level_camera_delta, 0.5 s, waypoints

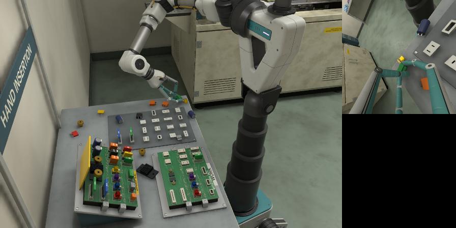R 38 866 1258, 67 71 20, -68 70 -21, 37, tips 0 29 179, 18 9 199, -21 14 200. Base. Camera 892, 0 61 79, 100 1 0

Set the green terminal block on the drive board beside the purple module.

R499461500502502501485t500500500i490499497m511498498
